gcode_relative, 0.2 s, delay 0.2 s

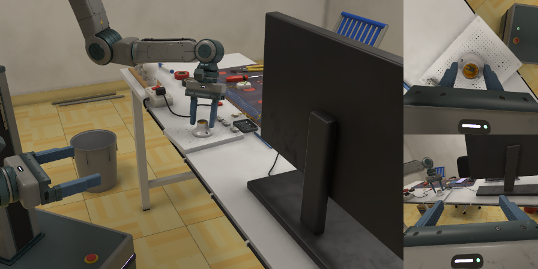R 539 -345 203, 51 86 -7, 86 -51 -5, 110. L 548 207 53, 0 -31 -95, -100 -1 0, 50. Camera 1047 -935 634, -36 82 -45, 92 39 -2

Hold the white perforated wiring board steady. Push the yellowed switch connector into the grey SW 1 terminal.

T1 G91 G1 X0.4 Y2.1 Z-1.7
T2 G91 G1 X-0.5 Y1.2 Z6.7 A0.0 B0.0 C0.0 S55.8
